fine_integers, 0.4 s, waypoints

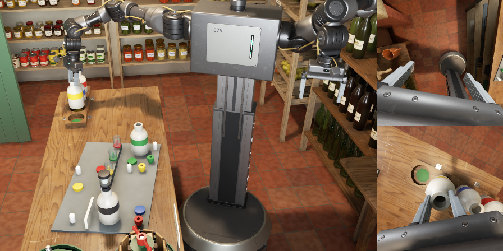R 13 -824 191, 13 -8 -99, -51 -86 0, 38. L 429 342 504, 0 0 -100, 0 -100 0, 110. Base. Camera 1708 202 1187, -81 -20 -55, -24 97 1
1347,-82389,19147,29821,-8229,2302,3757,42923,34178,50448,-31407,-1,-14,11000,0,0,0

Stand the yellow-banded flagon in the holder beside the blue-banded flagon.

885,-82496,19073,29787,-8226,2274,2469,42976,34346,50380,-31418,-2,-10,11000,5,-1,3
